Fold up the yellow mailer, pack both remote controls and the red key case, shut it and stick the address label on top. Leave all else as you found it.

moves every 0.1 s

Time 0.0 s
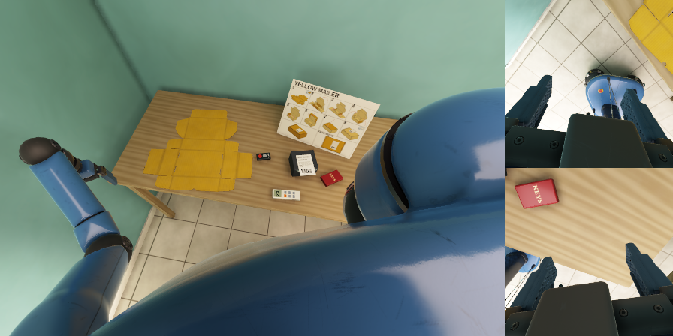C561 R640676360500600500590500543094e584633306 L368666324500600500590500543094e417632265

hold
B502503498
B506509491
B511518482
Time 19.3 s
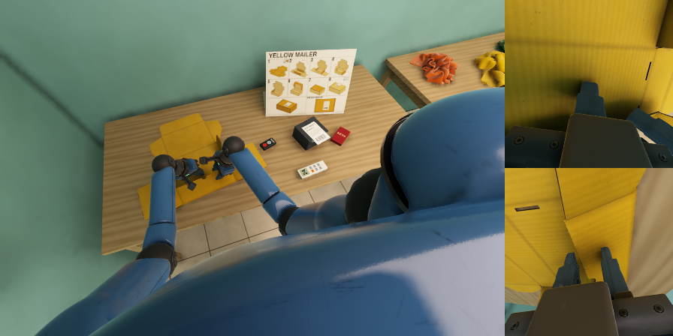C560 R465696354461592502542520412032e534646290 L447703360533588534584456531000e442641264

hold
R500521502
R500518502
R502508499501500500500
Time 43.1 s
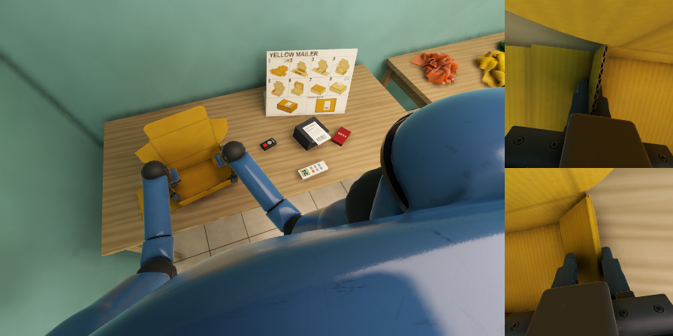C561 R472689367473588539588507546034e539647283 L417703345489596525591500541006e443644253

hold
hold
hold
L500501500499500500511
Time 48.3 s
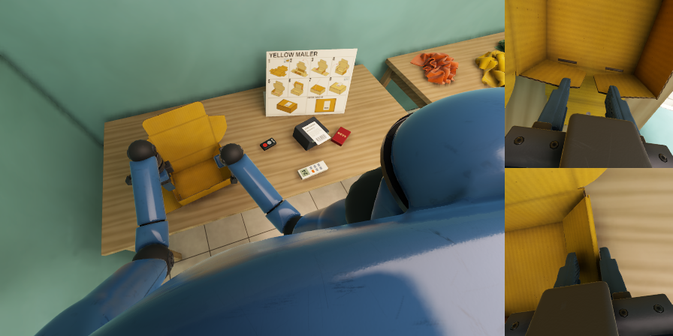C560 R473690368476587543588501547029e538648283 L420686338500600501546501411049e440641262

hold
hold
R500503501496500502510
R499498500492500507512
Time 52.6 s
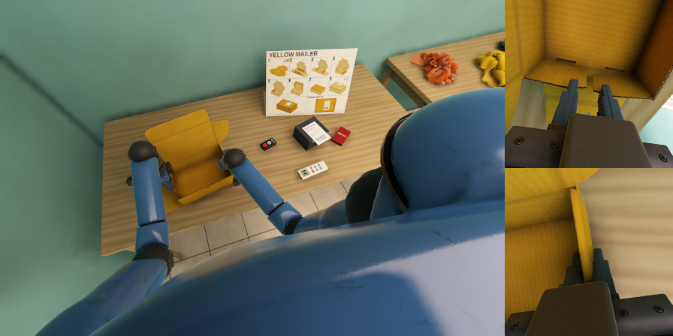C561 R474697369476586546588500547014e539648281 L420687337500600501547501412029e440641261

R498501500500500500493
R498504500
R498507500
R498506500
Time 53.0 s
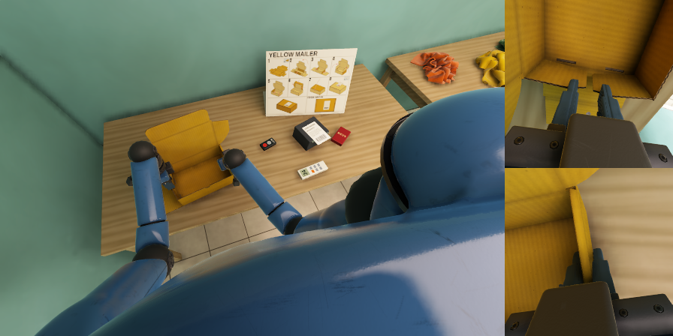C561 R474698370475586546588500547013e539648282 L420687338500600501547501412029e440641261

hold
hold
hold
hold
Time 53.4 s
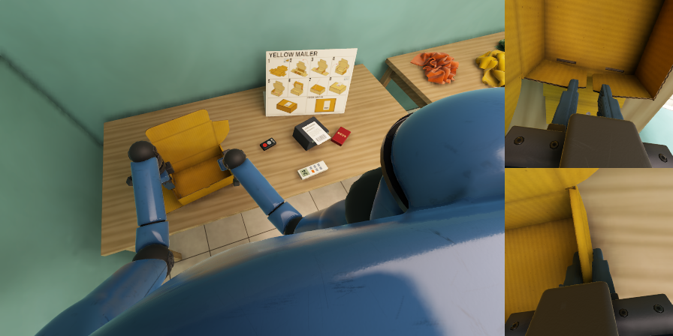C561 R474698370475585546588500547013e539648282 L420687338500600501547501412029e440641261

hold
L500499499499499500503
L499492498499495499471
L491481495501476497500
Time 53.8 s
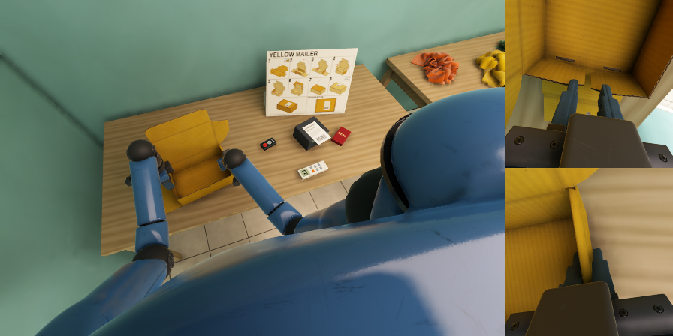C561 R474698370476585546588500547013e539648281 L420685337501600501554500416030e441641261

L483474491503455494500
L479481488505447490500
L478491487507446488500
L476497486508446487500
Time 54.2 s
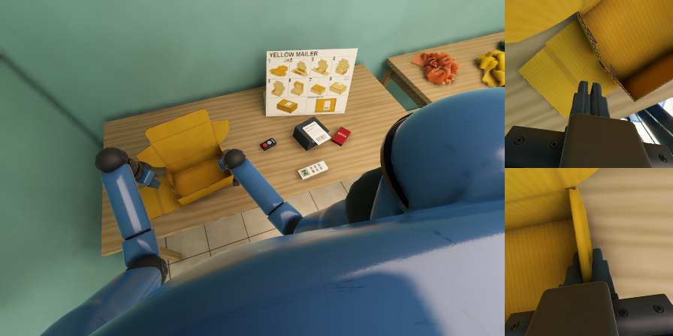C561 R474698370476585546588500547012e539648281 L411677331511598515598492480000e437643255

L473500485509448486500
L467506483509452485500
L461512480508459485500
L458521478506475486500
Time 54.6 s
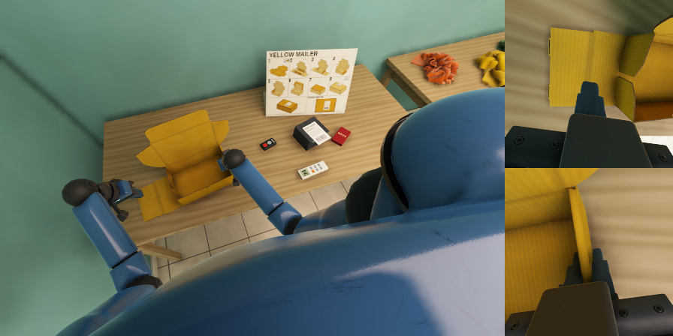C561 R474698370476585546588500547012e539648281 L395681322516592536585469542000e436646243

L459529479505491489500
L467539484504498493500
L478544490503500496500
L490529495501500498500
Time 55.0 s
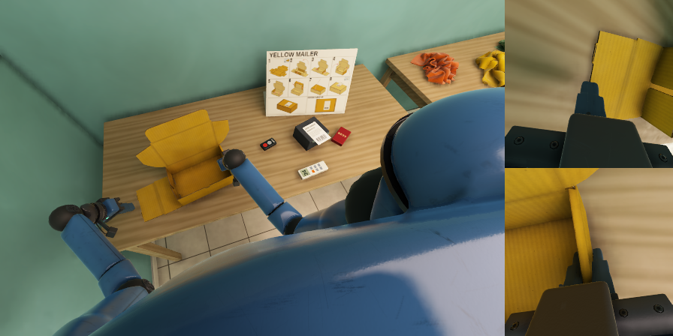C561 R474698370476585546588500547012e540648281 L383697316524587542580457543000e432645241

L497510498
hold
L500500501
hold
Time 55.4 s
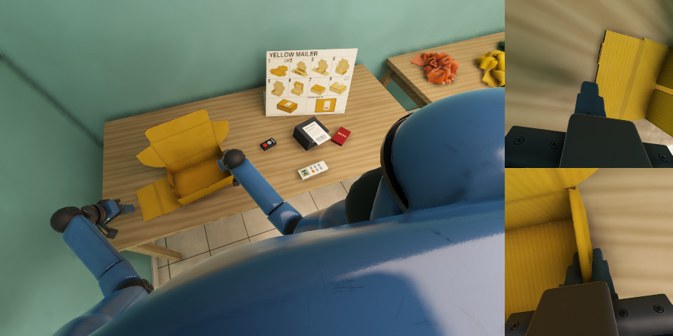C561 R474698370476585546588500547012e539648281 L383698315524587542580457543000e431645241

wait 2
L500500502
hold
L500501501
hold
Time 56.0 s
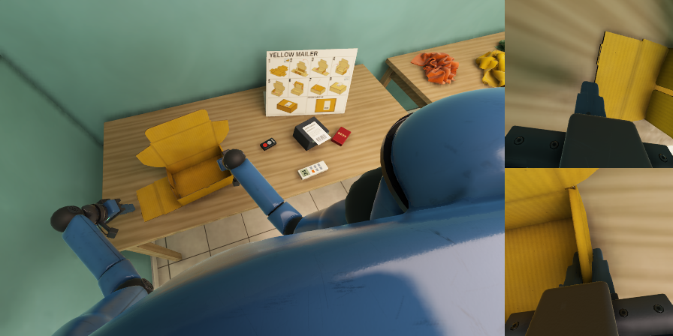C561 R474698370476585546588500547012e539648281 L383698316524587542580458543000e431645241

hold
R501505500497500504500 L498506501
R501505501496500507500 L497511501500501500500
R501505501495500508500 L499509502
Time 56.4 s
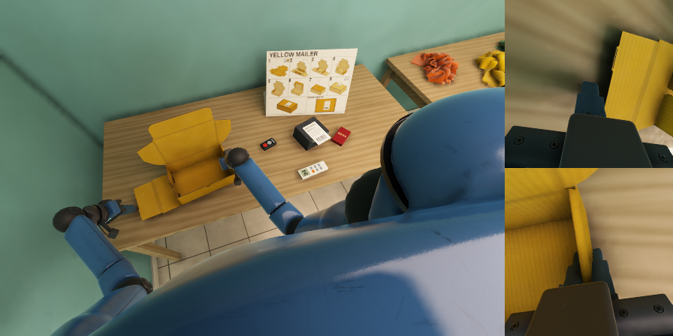C561 R475698370470585543588507547013e540648281 L382701316524587542580458542000e430645241

R501505501496500507500 L504505503
L510503505500500499500
R500505500 L513501507501500498500
R499505499501500497500 L509494506502500496500
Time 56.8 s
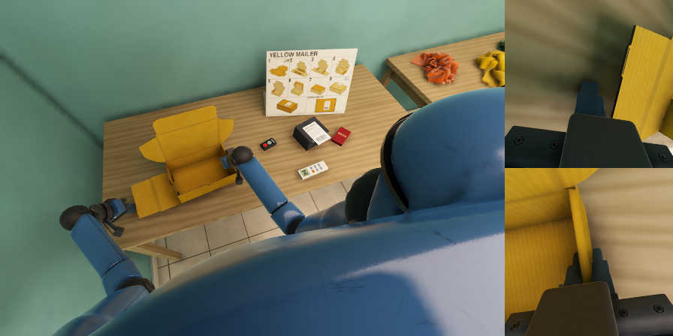C561 R475698370466585541587512547012e541648281 L386702318525587543580456542000e431645241

R499505499502500495500 L505487503503500494500
R499505499502500494500 L504482503504500493500
R499505499503500494500 L508479505505500491540
R499506499502500494500 L515477508506500488540
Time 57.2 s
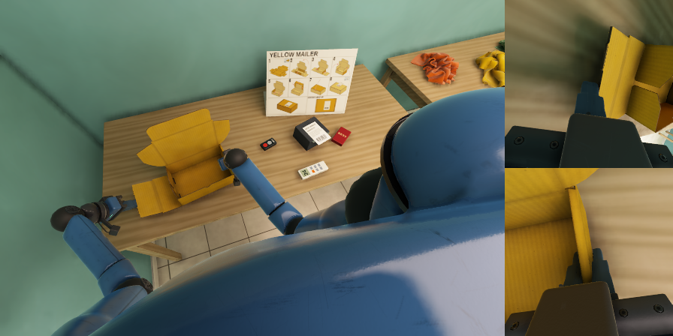C561 R474698370475585546588501547012e540648281 L390693320536579549573443538000e431645241

R499507499501500496500 L521477512507500487540
L529480516506500488540
L533484518505500489540
R500508500500500499500 L522491512503500493540
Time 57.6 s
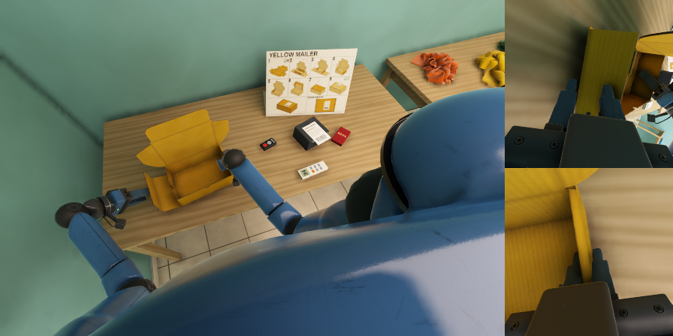C561 R474698370475585546588500547013e539648282 L401685326548568555562429533040e432645241

L507497505501501498540
L500500501500501500528
hold
L500501501500500499460
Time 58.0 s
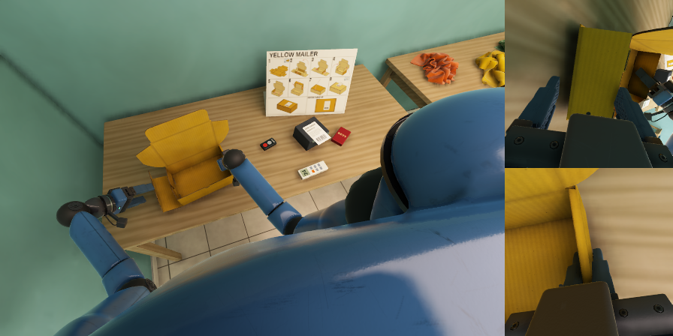C561 R474698370476585546588499547013e539648282 L402684327549567555562428532075e433645241

L500501501501500498460
L499500501501500497460
L497501500502499496500
L496502500503499495500
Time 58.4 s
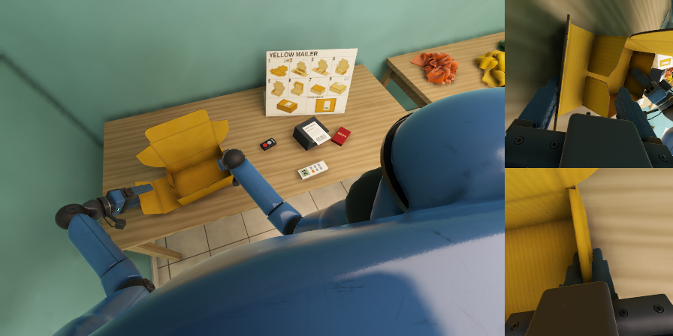C561 R474698370476585546588499547013e539648282 L401684326552563557558424531076e432645241

L496505499503500494500
L495507499503500494500
L496512500502500495500
L498517500501500497460
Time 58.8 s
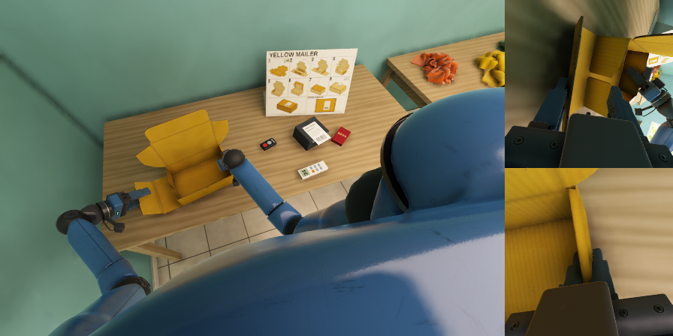C561 R474698370476585546588499547013e539648282 L400689326557556560551418527047e429644242

L501520501501500499460
L505520504500500500460
L507517505
L509514505
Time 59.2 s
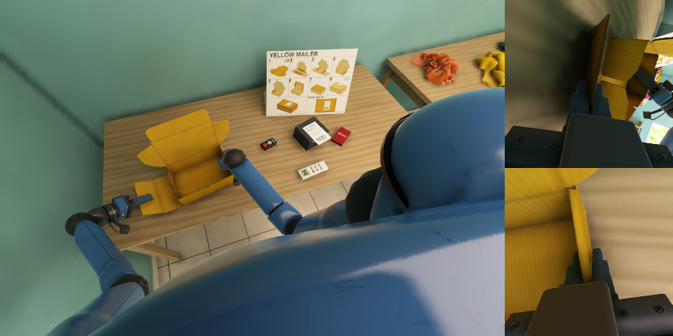C561 R475698370476585546588499547013e540648282 L400696326557556560552419527008e428644243

L512510506
L513502507
L515495508
L516490508
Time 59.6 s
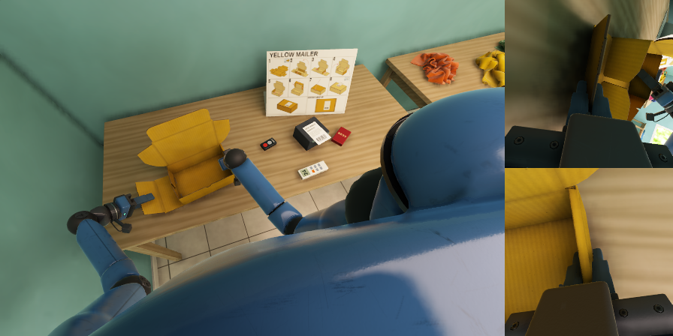C561 R475698371476585547588499547013e540648282 L401695327556559559553420529008e429644243

L518489509502500497500
L521490511501500498500
L523492512500500500500
L524494513500500500540
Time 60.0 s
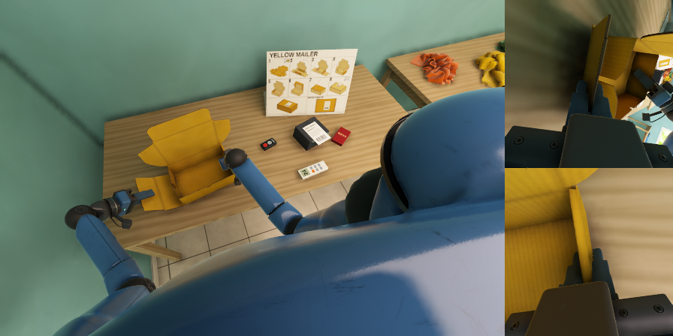C560 R476698371476585547588499547013e540648282 L404689329552563558557424531009e432645242

L519495510500501500540
L508497504499501501540
R495507497 L497498499499500502540
L485493494499499503540
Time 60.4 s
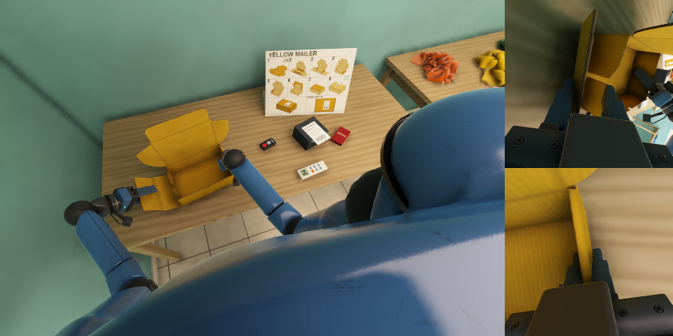C561 R474698370476585546588499547013e539648281 L404686328550566556561427532047e433646240

L486494494499500502537
L493497498500500500500
hold
hold
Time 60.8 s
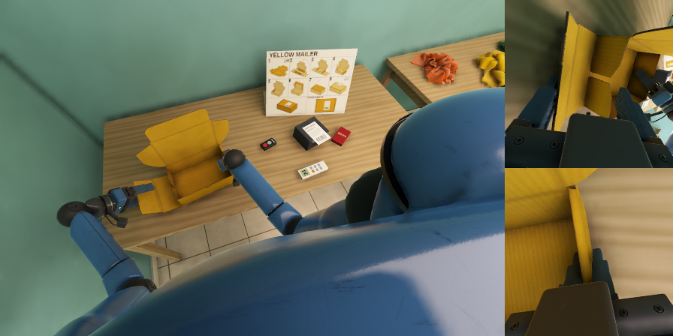C561 R474698370476585546588499547013e539648282 L402684327549567556561428532077e433645241

hold
hold
L489502495499500502500
L477503489498500504479
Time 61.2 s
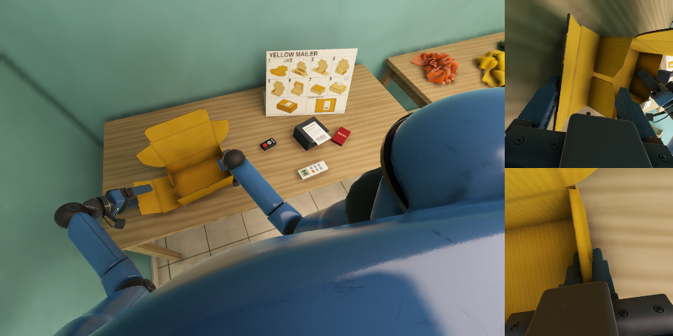C561 R474698370476585546588499547013e539648281 L399685325548569555563430533077e432645241

L471506486497500506500
L468509485496500507460
L469511485495500509460
L472512486494500511460
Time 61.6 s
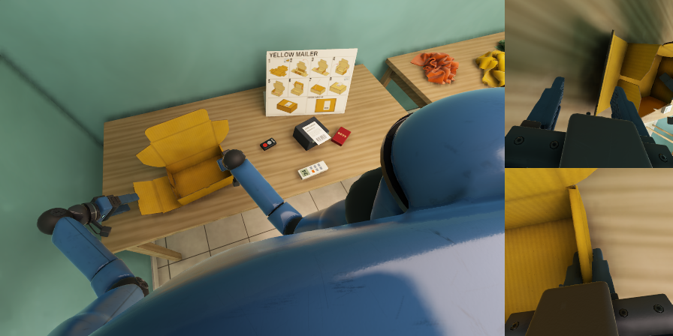C561 R474698370476585546588499547013e539648281 L386689318539577550571440537057e428644242

L479512490494500512460
L486513494494500511460
L494514498495500508463
L500514501496500506500
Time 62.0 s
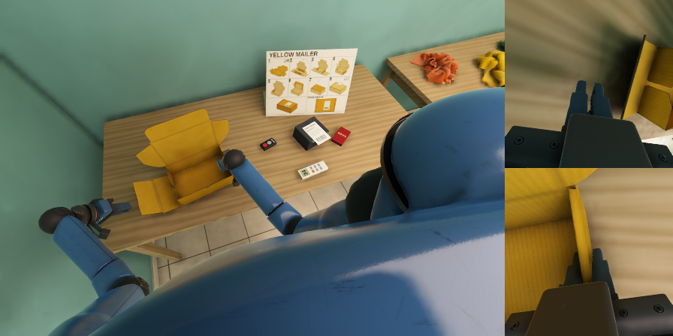C561 R474698370476585546588499547013e539648281 L381694315527586544578454541002e428644242

L503513503498500505500
L503512503499500503500
hold
L500502501
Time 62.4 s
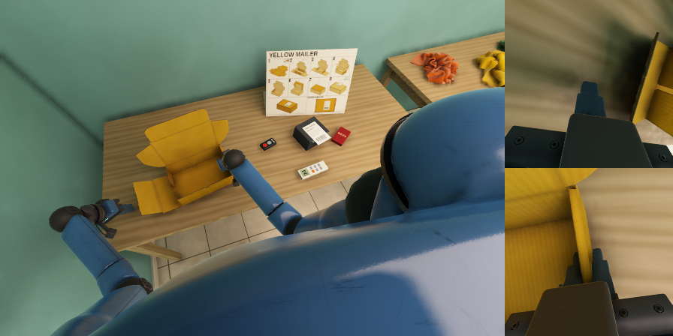C561 R474698370476585546588499547013e539648281 L382698316524587542580457542000e430645241

hold
hold
L507495505503499493500
L515488509506499486500
L518484511508500483500
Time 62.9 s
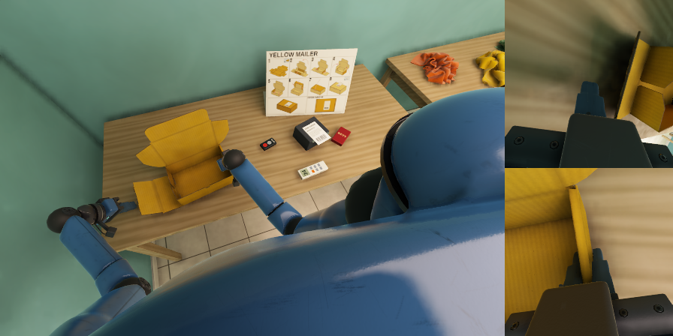C561 R474698370476585546588499547013e539648281 L386695318535580548573444540000e429645242

L520481512510500481500
L521480512509500482500
L521482512508500485500
L522487513507500488500
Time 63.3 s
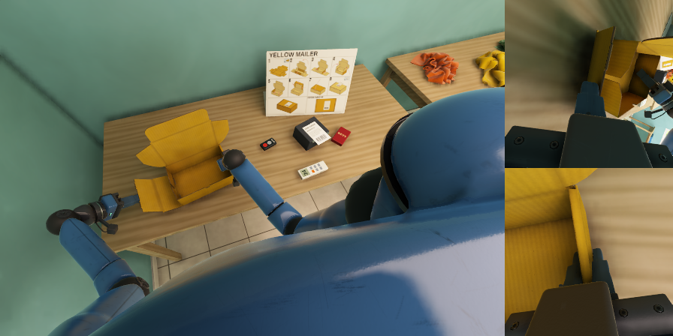C561 R474698370476585546588499547013e539648282 L396686323553562558557423531000e428644242

L524492514505500489500
L524497514504500491500
L521502512504500493540
L513507507503500495540
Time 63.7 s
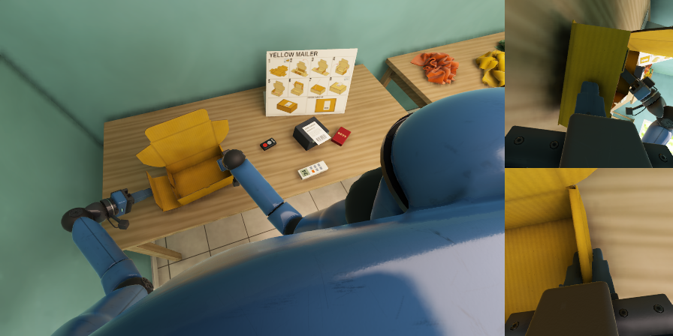C561 R474698370476585546588499547013e539648282 L405685328559552561547416526000e431645242

L503510502502500496540
L498512500501500497540
L496513499500500499540
L495513498500500501534
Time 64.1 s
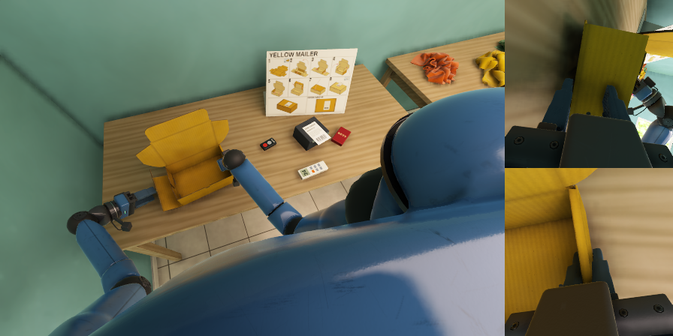C561 R474698370476585546588499547013e539648281 L405690328562548562544413524049e429644242

L495511499
L498507500
hold
L500502501499500500500
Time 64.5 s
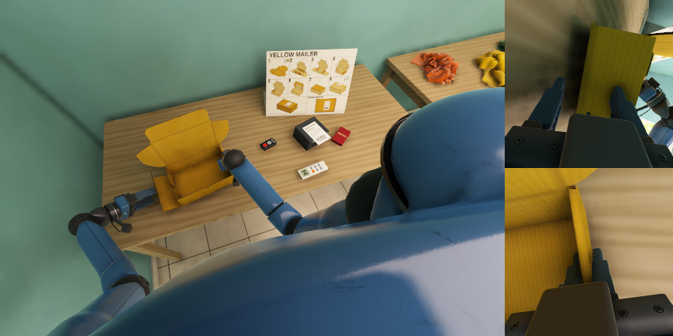C561 R474698370476585546588499547013e539648282 L404692328561548563544413524062e428644243

hold
hold
L507504505
L515506509
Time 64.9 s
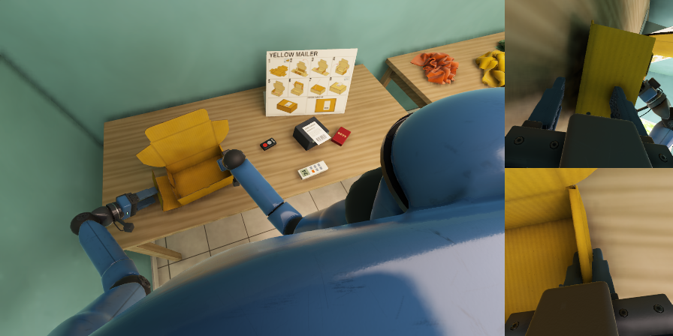C561 R474698370476585546588499547013e539648282 L406693329561548562544413524062e429644243

L517504510
L514500509
L509495506499500501500
L506492504499500502500
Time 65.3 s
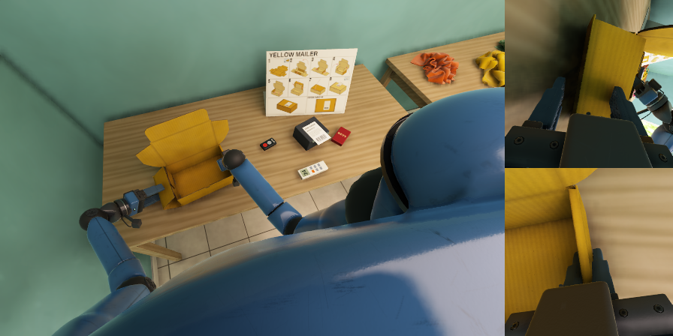C561 R474698370476585546588499547013e539648282 L411692331561550562545414525062e432645242

L505490504499500503500
L506490505498500504500
L507491506498500504500
L509492507498500504500
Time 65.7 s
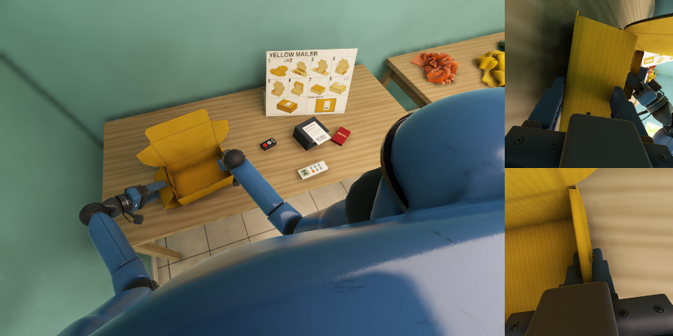C561 R474698370476585546588499547013e539648282 L414687333558555561550418527062e435646241

L511492508497500505500
L514493509496500507500
L515496509495500509500
L515500510495500509500
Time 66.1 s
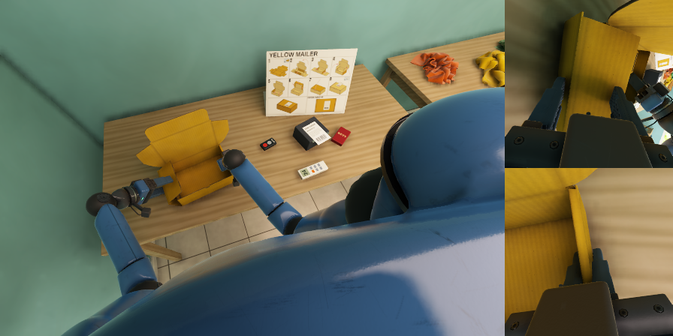C561 R474698370476585546588499547013e539648282 L420685336550565557559426532062e439647240

L515503510495500509500
L513505508495500509500
L507504505497500505500
hold
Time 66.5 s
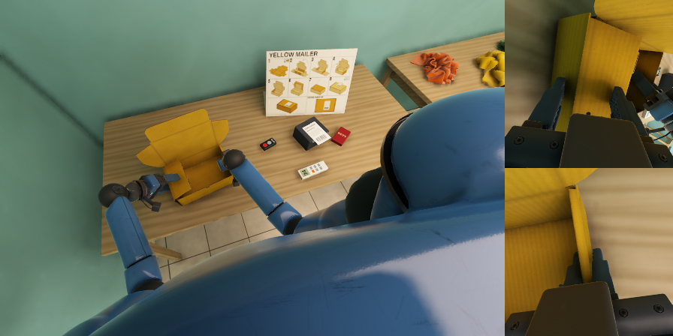C561 R474698370476585546588499547013e539648282 L424686339543573553566435536062e441647240

hold
L502505503495500512494
L503509505491499524486
L502512506492497529500
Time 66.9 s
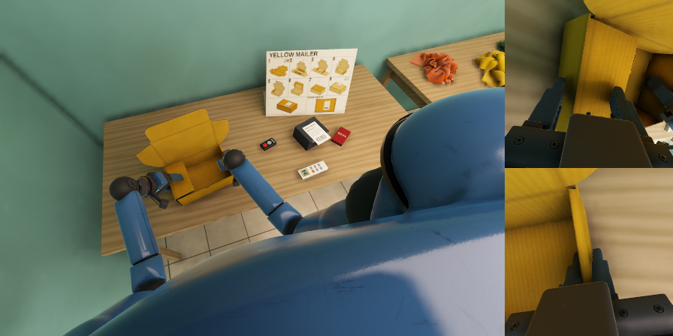C561 R474698370476585546588499547013e539648282 L425688340524585546579455542057e443647241

L498514506495496530482
L496517506497496528500
L496521507499497525497
L495522506501499520500
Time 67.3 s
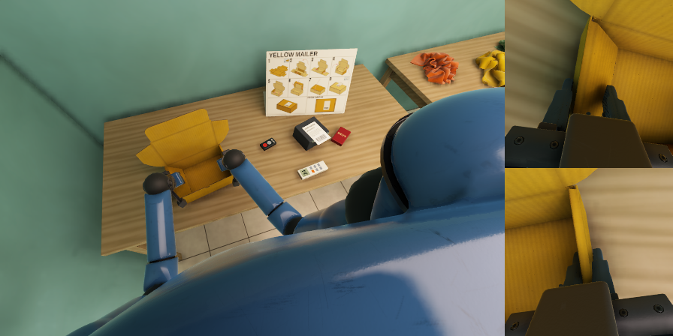C561 R474698370476585547588499547013e539648282 L424694342485589543588492547042e447648239

L495520505502500515476
L492512500502500508500
L493506498501500501490
L492505498499499501490
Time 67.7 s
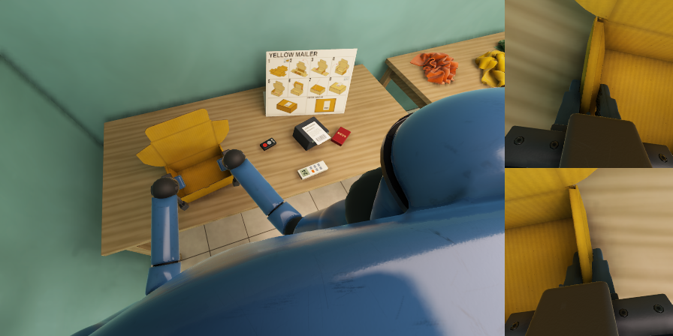C561 R474698370476585547588499547013e539648282 L421696342477586547588498547024e448648237

L493504498498499502490
L494504498498499502490
L494504499498499502490
L495504499498499502490
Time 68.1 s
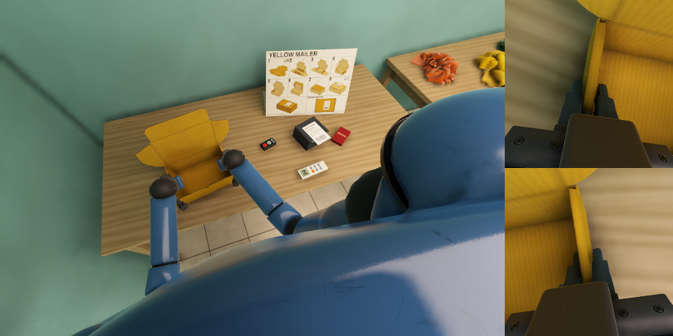C561 R474698370476585547588499547013e539648282 L421696342477586547588498547020e448648236

L496505499498499502490
L496505499498499502490
R500507500 L496505499498499502491
L496505500498499502492
